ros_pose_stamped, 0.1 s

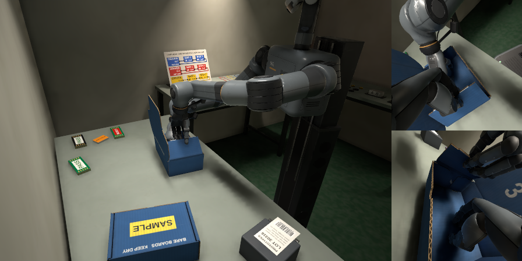R 561 -63 18, 0 0 -100, 41 91 0, 25, tips 17 27 123, 25 68 124, 6 69 124, -15 70 121. L 529 45 134, -11 47 -87, -18 86 49, 0, tips 17 -36 123, 24 -50 125, 6 -51 125, -13 -52 122. Base. Camera 665 915 644, -18 -87 -46, -98 19 3
right_pose: {position: {x: 0.5611, y: -0.0625, z: 0.0184}, orientation: {x: 0.211, y: 0.978, z: -0.002, w: 0.001}}
right_gripper: {position: 0.0249}
right_thumb: {thumb_x: 0.0169, thumb_y: 0.0267, thumb_z: 0.1226}
right_index: {index_x: 0.0254, index_y: 0.0676, index_z: 0.1238}
right_middle: {middle_x: 0.0056, middle_y: 0.0687, middle_z: 0.1239}
right_ring: {ring_x: -0.0147, ring_y: 0.0701, ring_z: 0.1210}
left_pose: {position: {x: 0.5289, y: 0.0448, z: 0.1338}, orientation: {x: 0.102, y: -0.963, z: -0.249, w: 0.032}}
left_gripper: {position: 0.0000}
left_thumb: {thumb_x: 0.0167, thumb_y: -0.0358, thumb_z: 0.1230}
left_index: {index_x: 0.0238, index_y: -0.0504, index_z: 0.1247}
left_middle: {middle_x: 0.0056, middle_y: -0.0509, middle_z: 0.1249}
left_ring: {ring_x: -0.0130, ring_y: -0.0517, ring_z: 0.1220}
base: {forward: 0.0000, left: 0.0000, turn_left: 0.000}

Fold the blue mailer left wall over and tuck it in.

right_pose: {position: {x: 0.5591, y: -0.0656, z: 0.0043}, orientation: {x: 0.210, y: 0.978, z: -0.008, w: -0.003}}
right_gripper: {position: 0.0265}
right_thumb: {thumb_x: 0.0167, thumb_y: 0.0262, thumb_z: 0.1227}
right_index: {index_x: 0.0255, index_y: 0.0685, index_z: 0.1247}
right_middle: {middle_x: 0.0056, middle_y: 0.0689, middle_z: 0.1249}
right_ring: {ring_x: -0.0142, ring_y: 0.0702, ring_z: 0.1210}
left_pose: {position: {x: 0.5374, y: 0.0506, z: 0.1581}, orientation: {x: 0.102, y: -0.981, z: -0.163, w: 0.025}}
left_thumb: {thumb_x: 0.0166, thumb_y: -0.0357, thumb_z: 0.1226}
left_index: {index_x: 0.0237, index_y: -0.0511, index_z: 0.1247}
left_middle: {middle_x: 0.0056, middle_y: -0.0524, middle_z: 0.1247}
left_ring: {ring_x: -0.0129, ring_y: -0.0523, ring_z: 0.1217}
